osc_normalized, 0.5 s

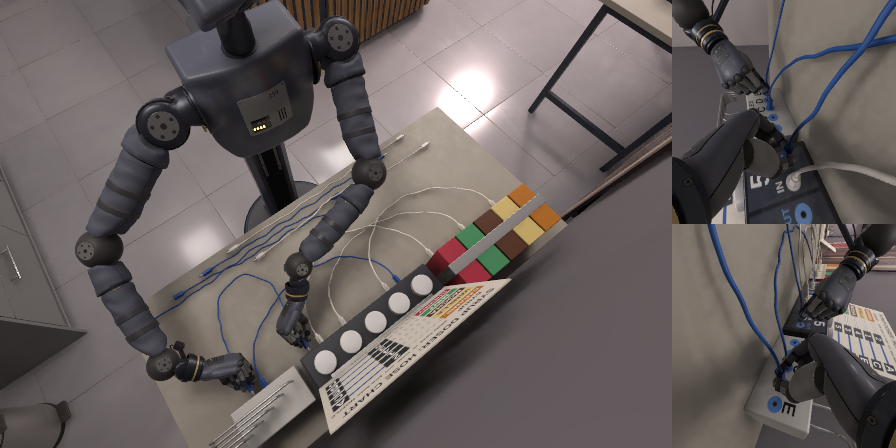R 616 -389 915, 77 8 -63, -11 99 0, 3, tips 16 35 124, 15 61 125, 7 45 63, -10 43 56, -22 41 51. L 597 -207 915, 77 8 -63, -11 99 0, 3, tips 16 -34 124, 16 -60 126, 7 -45 64, -10 -42 57, -22 -42 51. Base. Camera 718 -151 1937, -34 18 -92, 52 85 -2

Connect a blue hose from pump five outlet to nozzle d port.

[0.063, 0.010, 0.000, 0.000, 0.000, 0.000, 1.00, 0.000, 0.000, 0.000, 0.000, 0.000, 0.000, 0.000, 0.000, 0.000, 0.000, 0.000, 0.000, 0.000, 0.000, 0.000, 0.066, 0.003, 0.001, 0.000, 0.000, 0.000, 1.00, 0.000, 0.008, 0.002, -0.001, -0.007, 0.001, 0.000, 0.000, 0.000, 0.000, 0.000, 0.000, 0.006, 0.007, 0.006, 0.000, 0.000, 0.000]
